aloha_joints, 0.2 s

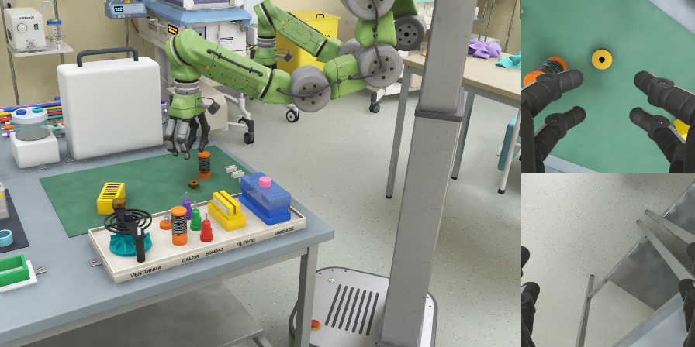R joints -1 -27 74 69 111 158 22, 443 -194 117, 0 0 -100, 1 100 0, 126, tips 18 -74 147, 18 74 147, -18 74 147, -18 -74 147. L joints 21 -16 71 58 119 149 -3, 463 344 110, 0 1 -100, 18 98 1, 42, tips 18 29 147, 18 -29 147, -18 -28 146, -18 28 146. Torso joints 700. Base. Camera -113 1493 650, 28 -86 -43, -94 -33 3
[0.361, -0.272, 1.235, 1.015, 2.069, 2.601, -0.044, 0.33, 0.018, 0.029, 0.147, 0.018, -0.029, 0.147, -0.018, -0.028, 0.146, -0.018, 0.028, 0.146, -0.009, -0.469, 1.300, 1.200, 1.936, 2.763, 0.383, 1.00, 0.018, -0.074, 0.147, 0.018, 0.074, 0.147, -0.018, 0.074, 0.147, -0.018, -0.074, 0.147, 0.700, 0.000, 0.000, 0.000]

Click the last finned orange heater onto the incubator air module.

[0.232, -0.312, 1.231, 1.050, 2.090, 2.582, -0.010, 0.33, 0.018, 0.029, 0.147, 0.018, -0.029, 0.147, -0.018, -0.027, 0.146, -0.018, 0.028, 0.146, -0.009, -0.473, 1.316, 1.192, 1.929, 2.772, 0.375, 1.00, 0.018, -0.074, 0.147, 0.018, 0.074, 0.147, -0.018, 0.074, 0.147, -0.018, -0.074, 0.147, 0.697, 0.000, 0.000, 0.000]
